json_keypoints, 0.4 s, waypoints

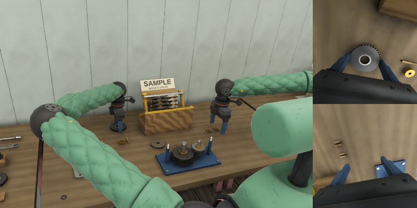R 660 -194 92, 0 0 -100, -100 0 0, 91. L 905 254 14, 0 0 -100, -100 -1 0, 84. Base. Camera -244 484 768, 83 -32 -47, -33 -94 6
{"right": {"points": [660.3, -193.8, 211.8, 715.6, -193.7, 91.7, 604.7, -194.1, 91.9]}, "left": {"points": [905.2, 254.3, 134.5, 852.8, 254.1, 14.7, 956.8, 254.7, 14.3]}, "base": [0.0, 0.0, 0.000]}

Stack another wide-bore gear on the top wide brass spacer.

{"right": {"points": [660.7, -193.9, 211.6, 715.6, -194.5, 91.4, 604.7, -194.8, 91.8]}, "left": {"points": [902.6, 253.3, 142.6, 855.8, 252.4, 22.6, 949.4, 254.1, 22.6]}, "base": [0.1, 0.1, 0.001]}
